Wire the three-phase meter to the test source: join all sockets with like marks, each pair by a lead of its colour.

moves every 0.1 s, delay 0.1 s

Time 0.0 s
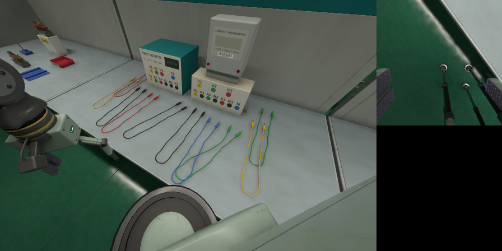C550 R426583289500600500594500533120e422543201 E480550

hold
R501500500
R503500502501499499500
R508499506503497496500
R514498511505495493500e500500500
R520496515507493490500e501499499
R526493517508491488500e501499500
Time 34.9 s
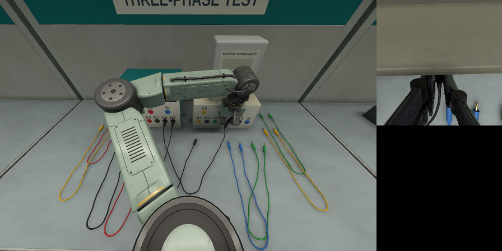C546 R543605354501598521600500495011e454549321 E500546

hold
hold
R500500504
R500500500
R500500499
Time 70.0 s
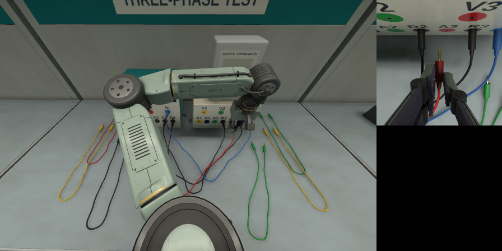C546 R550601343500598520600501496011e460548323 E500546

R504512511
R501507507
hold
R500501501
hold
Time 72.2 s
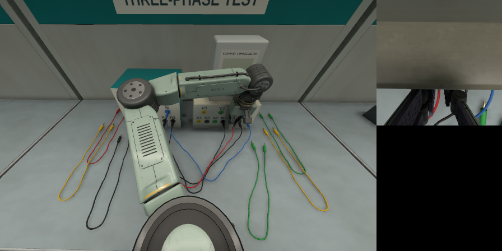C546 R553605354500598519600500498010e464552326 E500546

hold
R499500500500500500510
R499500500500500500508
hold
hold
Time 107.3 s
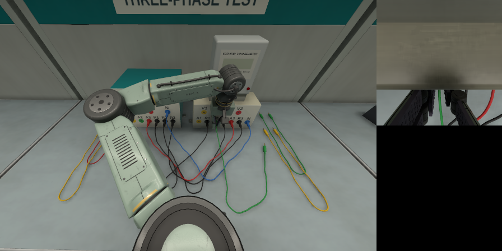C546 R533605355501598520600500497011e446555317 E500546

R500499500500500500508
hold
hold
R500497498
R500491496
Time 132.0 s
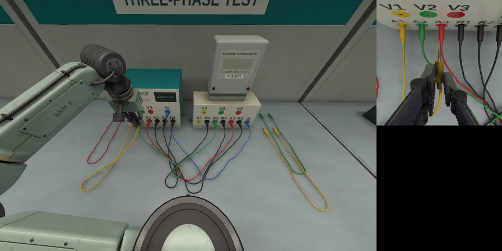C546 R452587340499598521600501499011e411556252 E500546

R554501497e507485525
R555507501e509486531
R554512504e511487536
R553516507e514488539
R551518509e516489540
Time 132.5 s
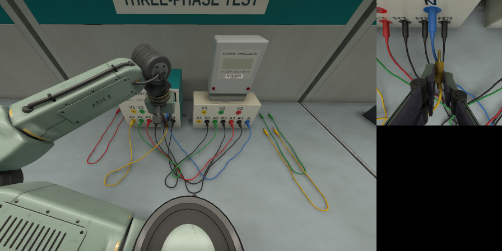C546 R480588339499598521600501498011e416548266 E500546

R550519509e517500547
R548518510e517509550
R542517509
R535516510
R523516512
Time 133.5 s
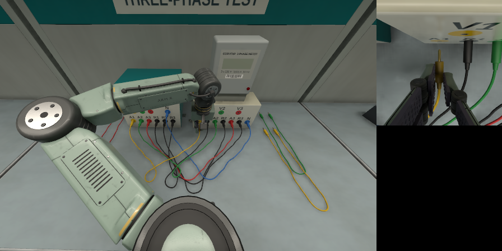C546 R512605349500598521600500498011e430549299 E500546

hold
hold
R500499503
R500499505
R500499507
R501500507
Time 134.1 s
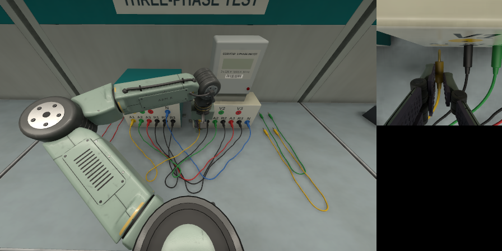C546 R512605350500598521600500498011e431549299 E500546

R501500509
R500500510
R500499511e502498502
R500500512
R500500512
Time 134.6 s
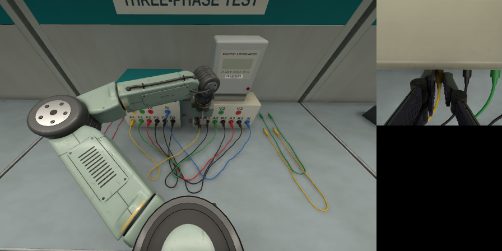C546 R513605354500598520600500498011e432549301 E500546

R500500513
R500500512
hold
R500500504
R500500500
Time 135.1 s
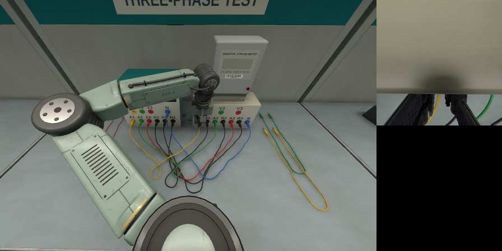C546 R513605356500598518600501498011e433549303 E500546

R500500499
hold
hold
hold
R500500500500500500510
R500500500500500500508
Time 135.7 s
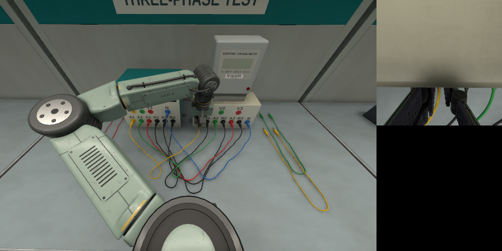C546 R513605356500598521600500498011e432549301 E500546

hold
hold
R500499499
R500494497
R501488495
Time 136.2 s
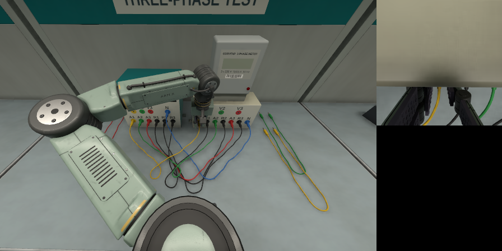C546 R513605355500598521600500498019e432549301 E500546

R506483493
R513482492
R526488493e516500518
R539495495e525504529
R548500496500499500500e533498532
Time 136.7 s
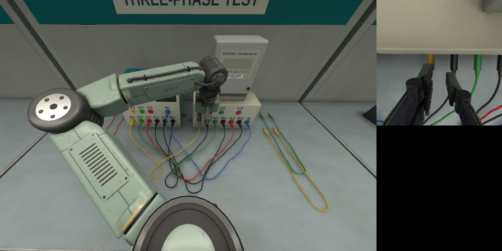C546 R518598352500598521600500498019e436547304 E500546

R551500496e539491530
R554499496e543500533
R554500497e545509534
R554501498500499499500
R553500498
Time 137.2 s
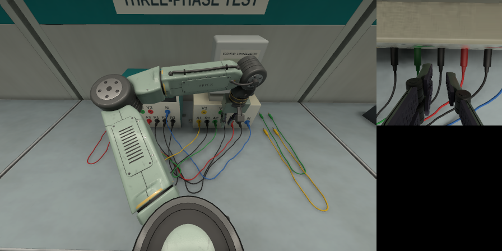C546 R545598350500598521600501499019e457547321 E500546

R553500499
R553500501501499500500e550495514
R553500502e551496511
R552499501e550497508
R550500501500500499500e547499505
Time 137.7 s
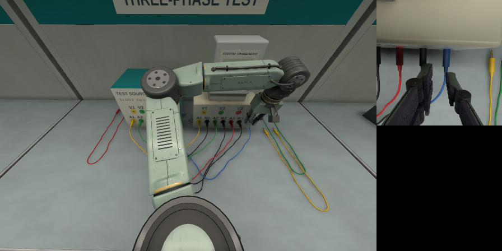C546 R572598350499598521600501501019e484546330 E500546

R544500502500499499500
R537500502
R530499502
R520500501
R513500501
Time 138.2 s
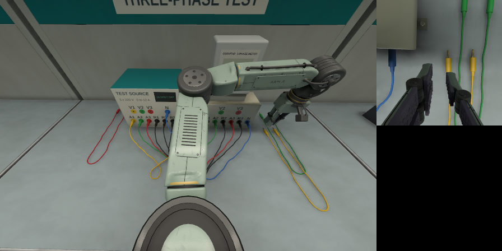C546 R594598350499598520600501502019e505546331 E500546

hold
hold
R500500500
hold
R500501500500500500497
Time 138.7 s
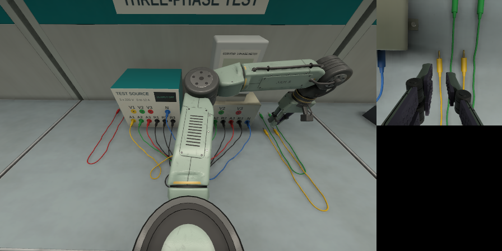C546 R598598350499598521600500502019e509547331 E500546

R500505500
R500511500500499500500e499502501
R500519500e498505502
R500525500500499499500e498508503
R500527500500498500500e498512504
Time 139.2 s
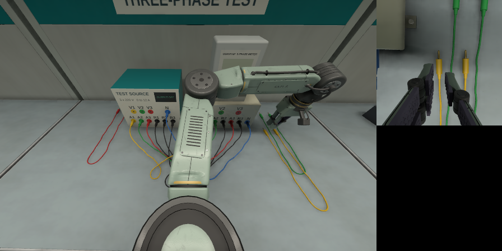C546 R598604350499598521600500503016e508548332 E500546

R500525500e500513504
R500522500500499500500e500510503
R500518500
R500513500
R500510500
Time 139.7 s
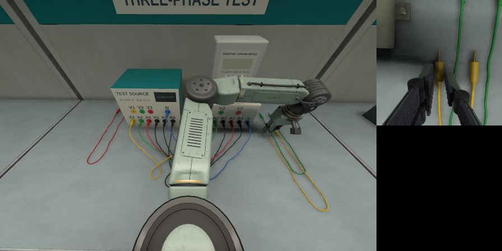C546 R598615350499598521600500505016e508554333 E500546

R500505500
R500503500500500500484
hold
hold
hold
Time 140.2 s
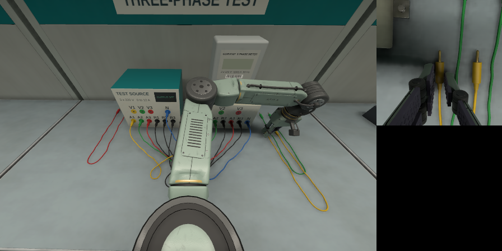C546 R598616350499598521600500505012e509555334 E500546

hold
hold
hold
hold
R501501500
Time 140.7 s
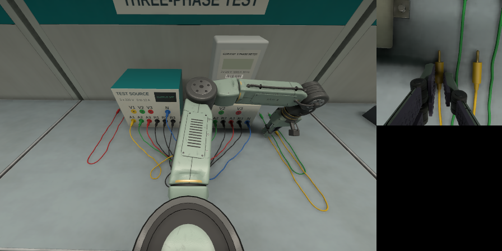C546 R598616350499598521600500505011e508555334 E500546

R501496498
R501487496
R497473493
R492464491e492481495
R478466491500501500500e478480495
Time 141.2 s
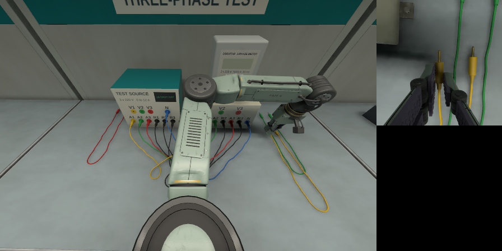C546 R597609348499598521600500505011e508553333 E500546

R464473491e464483495
R451480493e452488495
R446486494499501501500e447492493
R445489496499502501500e447494490
R444489496
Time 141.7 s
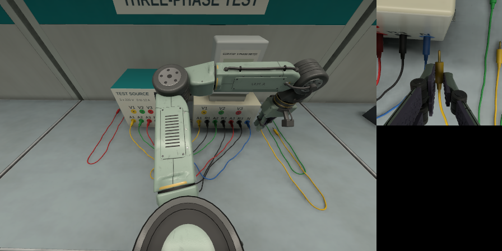C546 R576597344500598521600499503011e488545330 E500546

R443488496500501501500
R443489497499502501500
R444490498499502501500e449503478
R443489499e448504474
R443488500500501500500e451506472
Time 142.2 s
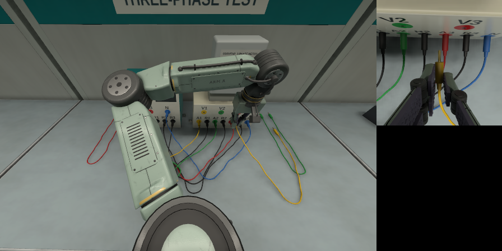C546 R547591343500598521600500500011e460545322 E500546

R445489501499502501500e455510472
R449491502e461510473
R457494504500501501500e469510476
R468501508
R480509512
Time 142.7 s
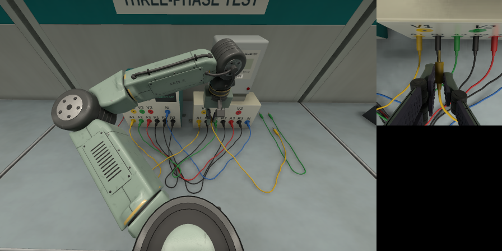C546 R521586344501598521600500497011e438549308 E500546

R491511512
R497509510
R500505505
hold
hold
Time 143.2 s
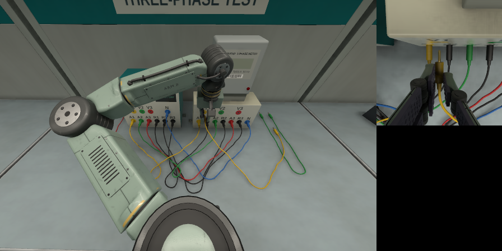C546 R518590349500598521600500498011e435554307 E500546

hold
R500499504
R500498507
R500499508
R500500507
R500500508
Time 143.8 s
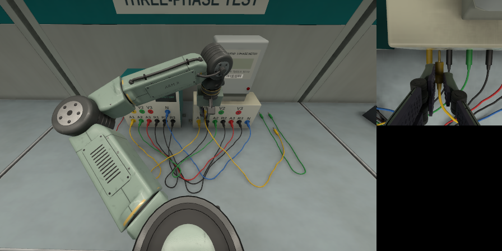C546 R518590351500598521600500498011e436554307 E500546

R500500510
R500500511
R500500511
R500500511
R500500511
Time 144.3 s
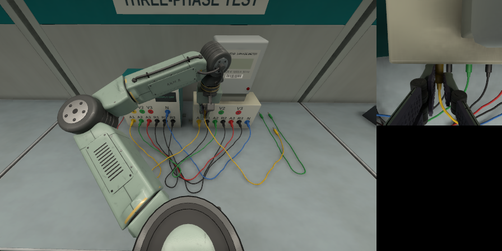C546 R518590356500598520600500497011e437554309 E500546

R500500509
R500500508
R500500504e498497497
R500500500
R500500499
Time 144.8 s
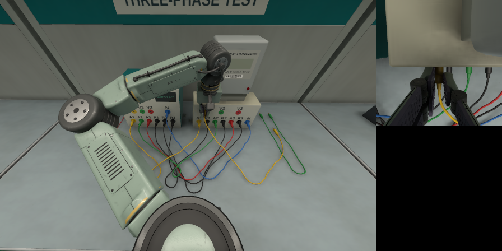C546 R518590356500598520600500497011e438554310 E500546

hold
hold
R500500500500500500510
R500500500500500500508
hold
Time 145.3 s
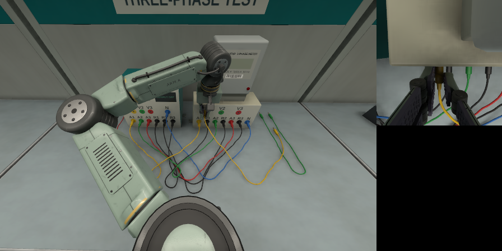C546 R518590356500598521600500497015e437554309 E500546

hold
R500497499
R500491496
R503485494
R508483492
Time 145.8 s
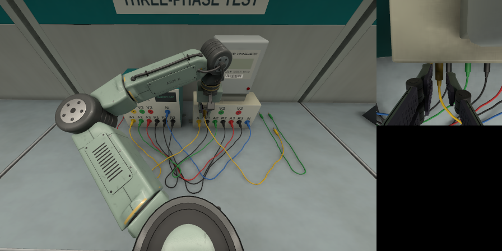C546 R518588355500598521600500498019e437553308 E500546

R517488493500501500500
R529496495e519489513
R541503496500501500500e528490520
R548507497500501500500e533492523
R552509497500502500500e539492524
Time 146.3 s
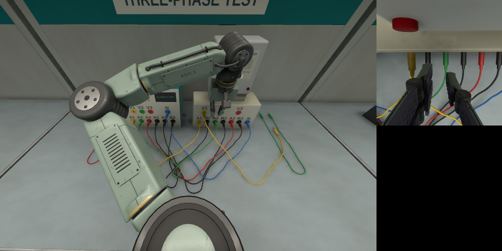C546 R532585352500598521600500496019e445548314 E500546

R552509497e541494523
R553508496500502499500e543497522
R553508496e544497519
R553508497500502499500e545497516
R551508497e546498514
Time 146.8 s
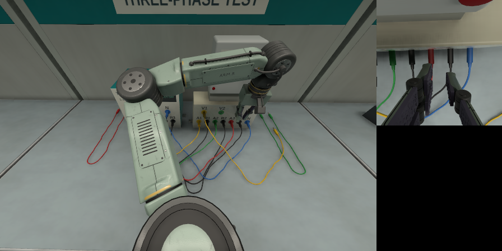C546 R559589350501598521600500493019e468545325 E500546

R551508498e547500512
R552508499500502499500e547502510
R554508500e550504508
R553508502501502499500e550505505
R550508503e548505502
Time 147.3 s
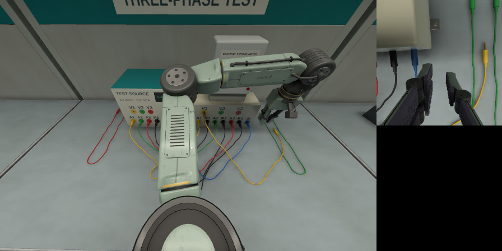C546 R586594349502598520600500491019e493545331 E500546

R546507505501502499500e545506500
R539506505e537506498
R532505504e532505497
R524504503500501500500
R516502503
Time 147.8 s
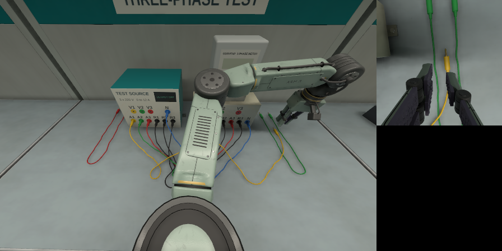C546 R607597350502598521599500489019e516548330 E500546

R509502502
hold
hold
hold
R500504500500499499497
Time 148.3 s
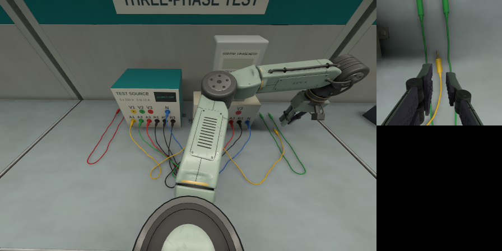C546 R611597351502598520599500488019e520549330 E500546

R500511500500497499500
R500520500500495500500
R500525500500494500500
R500527499500494500500e501510503
R500526499500494500500e501508502
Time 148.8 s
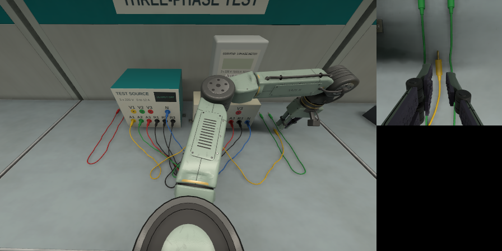C546 R611606351501598521600500495018e520552331 E500546

R501522499
R500518500
R500513500
R500510500
hold
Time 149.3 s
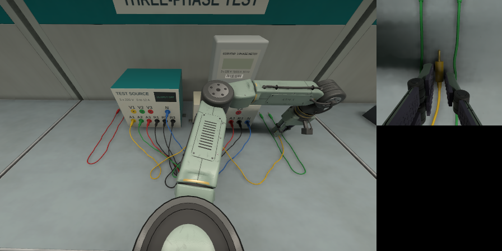C546 R611616351500598521600500500016e521557332 E500546

hold
R500502500500500500484
hold
hold
hold
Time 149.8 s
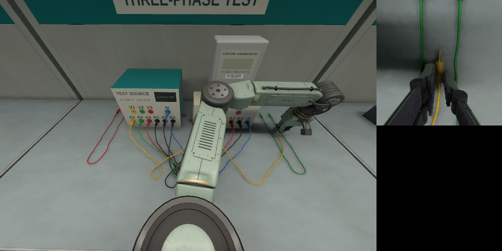C546 R611616351500598521600500500012e521557332 E500546

hold
hold
R501500500
R501494498
R500486496
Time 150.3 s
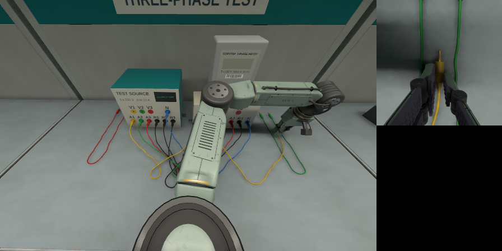C546 R611616350500598521600500500011e520557332 E500546

R497472493e497483496
R491463491
R477462490
R463465491
R453471493e456482500
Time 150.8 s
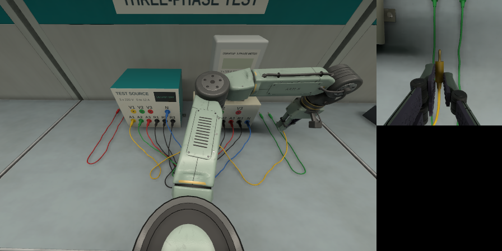C546 R604600346501598521600499499011e516550331 E500546

R450476494e452482497
R447478494
R446479495
R444481496
R444484496e449495488
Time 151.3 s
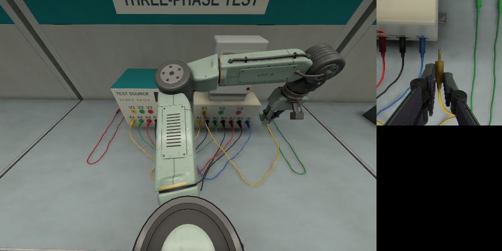C546 R578588344501598521600499499011e491542330 E500546

R443488497e447497485
R443491498e448502484
R442495500e448507482
R440499501499501501500e448511479
R441500501e450514477
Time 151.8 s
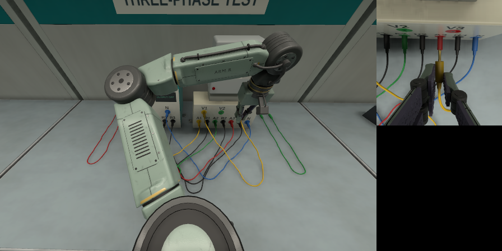C546 R549583343501598521600499499011e463542322 E500546

R441500501e451515474
R441501501e453514470
R442501502e455503460
R443501502e458503457
R442500501e462508458
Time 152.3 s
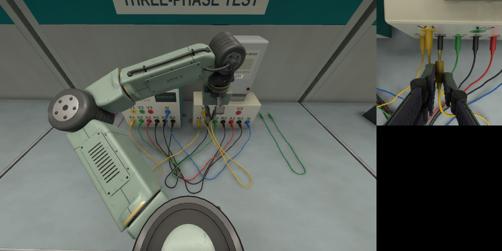C546 R519583344501598521600499498011e438549307 E500546

R442500501e466504454
R442500502500500501500e470503453
R443501501e475508457
R443501502e479504455
R443501502e482504456
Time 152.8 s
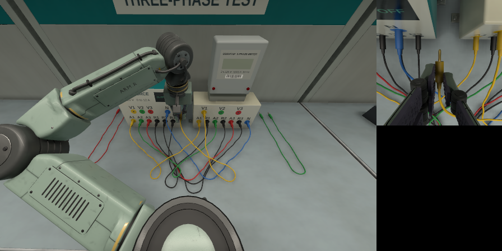C546 R489583344501598521600499498011e420552284 E500546

R443501501e486507462
R443502501e490500461
R443502502500501501500e492500463
R443502501e493507471
R445503502e494512479
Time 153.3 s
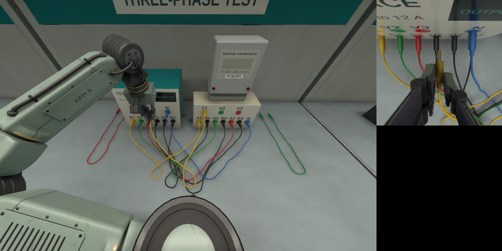C546 R458584345501598521600499497011e413554262 E500546

R449503502e495512483
R455504503e497509488
R468509507
R480513512
R492513513
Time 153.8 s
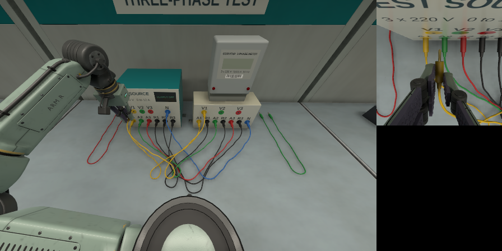C546 R436587348501598521600499497011e410560255 E500546

R498510510
R501505505
hold
hold
hold
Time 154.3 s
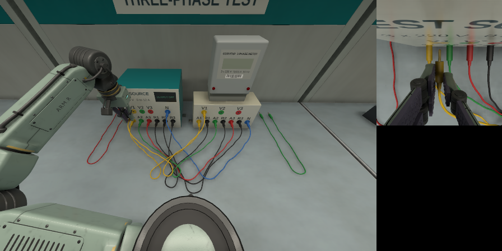C546 R435591351500598521600500497011e410562257 E500546

R500499502
R499498505
R499498507
R500499507
R500500508
R500500509
